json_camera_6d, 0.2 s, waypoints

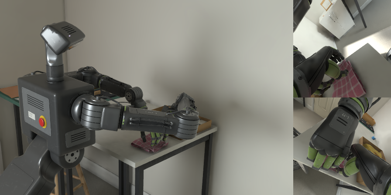R 62 181 1714, -10 96 25, -69 -25 68, 38, tips 15 20 125, 21 73 125, 4 73 126, -13 73 121, -28 75 109. L 9 198 1662, 3 94 35, -70 -23 68, 38, tips 15 -20 125, 21 -73 125, 4 -73 125, -12 -74 122, -28 -76 109. Base. Camera 753, 2 -95 -31
{"right": {"position": [0.062, 0.181, 1.714], "rotation": [-0.718, 0.105, -0.688, -0.689, -0.251, 0.680], "gripper": 0.038, "thumb": [0.015, 0.020, 0.125], "index": [0.021, 0.073, 0.125], "middle": [0.004, 0.073, 0.126], "ring": [-0.013, 0.073, 0.121], "little": [-0.028, 0.075, 0.109]}, "left": {"position": [0.009, 0.198, 1.662], "rotation": [-0.718, 0.263, -0.645, -0.696, -0.234, 0.679], "gripper": 0.038, "thumb": [0.015, -0.020, 0.125], "index": [0.021, -0.073, 0.125], "middle": [0.004, -0.073, 0.125], "ring": [-0.012, -0.074, 0.122], "little": [-0.028, -0.076, 0.109]}, "base": [0.000, 0.000, 0.000]}

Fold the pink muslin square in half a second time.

{"right": {"position": [0.063, 0.179, 1.714], "rotation": [-0.718, 0.105, -0.688, -0.689, -0.252, 0.680], "gripper": 0.038, "thumb": [0.015, 0.020, 0.124], "index": [0.021, 0.074, 0.125], "middle": [0.004, 0.073, 0.125], "ring": [-0.013, 0.074, 0.121], "little": [-0.028, 0.076, 0.109]}, "left": {"position": [0.009, 0.197, 1.662], "rotation": [-0.718, 0.263, -0.645, -0.696, -0.235, 0.679], "gripper": 0.038, "thumb": [0.015, -0.020, 0.124], "index": [0.021, -0.074, 0.125], "middle": [0.004, -0.073, 0.125], "ring": [-0.012, -0.074, 0.121], "little": [-0.028, -0.076, 0.110]}, "base": [0.000, 0.000, 0.000]}
